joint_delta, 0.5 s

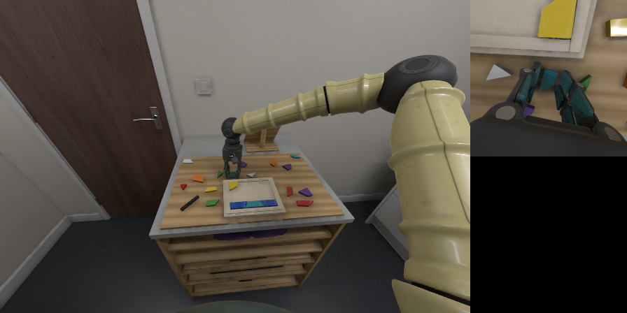R joints 122 20 55 103 -63 -64 -105, 707 17 34, 0 0 -100, 14 99 0, 37. Torso joints 526. Base. Camera 138 1 531, 82 1 -58, 1 -100 0

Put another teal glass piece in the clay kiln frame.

R499499499501498502497496 B500500500
